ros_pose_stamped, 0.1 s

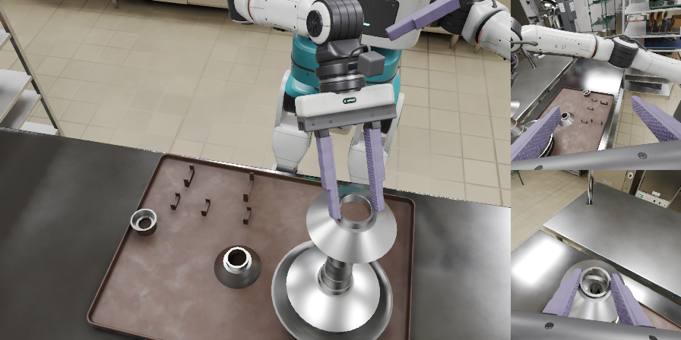R 682 111 374, 60 34 -72, 49 -87 0, 53. L 308 71 451, 42 -76 -49, -88 -48 -1, 128. Camera 1084 94 948, -58 -20 -79, -31 95 -1
right_pose: {position: {x: 0.6824, y: 0.1108, z: 0.3737}, orientation: {x: -0.898, y: -0.236, z: -0.360, w: 0.097}}
right_gripper: {position: 0.0534}
left_pose: {position: {x: 0.3076, y: 0.0709, z: 0.4510}, orientation: {x: 0.742, y: -0.441, z: 0.436, w: 0.255}}
left_gripper: {position: 0.1280}

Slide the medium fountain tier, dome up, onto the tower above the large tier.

right_pose: {position: {x: 0.6951, y: 0.1104, z: 0.3582}, orientation: {x: -0.898, y: -0.231, z: -0.363, w: 0.094}}
right_gripper: {position: 0.0327}
left_pose: {position: {x: 0.3073, y: 0.0707, z: 0.4511}, orientation: {x: 0.742, y: -0.441, z: 0.436, w: 0.256}}
